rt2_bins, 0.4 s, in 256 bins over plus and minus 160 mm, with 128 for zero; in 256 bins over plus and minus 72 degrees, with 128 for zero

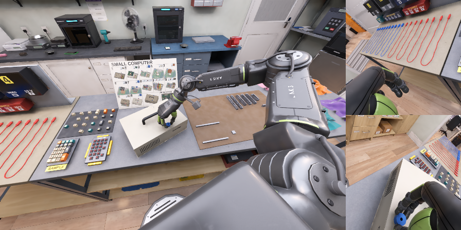R 415 -180 112, -1 0 -100, 6 100 0, 13, tips 14 30 124, 24 57 125, 6 57 125, -10 42 56, -22 41 51. L 346 469 218, 0 0 -100, -82 -57 0, 39, tips 15 -20 124, 23 -74 126, 6 -74 125, -10 -40 66, -21 -39 60. Base. Head -28 48. Camera 92 -35 572, 59 -31 -74, -47 -88 0

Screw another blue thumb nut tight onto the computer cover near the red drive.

0 127 128 128 128 128 164 192 125 113 131 130 141 130 128 139 131 128 128 129 128 128 128 128 128 128 128 128 128 150 128 128 128 128 128 128 128 128 128 128 128 128 128 128 128 128 128 128 128 128
